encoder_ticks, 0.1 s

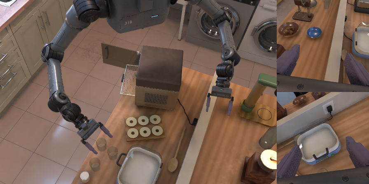R joints -18 35 13 102 -48 -9 -142, 467 -343 303, 69 46 -56, 47 -87 -13, 94. L joints 1 49 -18 110 -30 -20 -140, 530 240 357, 70 -45 -56, -61 -78 -14, 94. Torso joints 786. Base. Camera 1062 -436 1534, -54 24 -81, 37 93 3
1847,2443,2201,3214,1501,1949,431,94,2056,2603,1842,3299,1707,1823,456,94,786,0,0,2048

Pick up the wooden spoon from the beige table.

1847,2442,2201,3214,1502,1949,431,94,2055,2604,1842,3300,1707,1824,456,94,786,8,12,2002
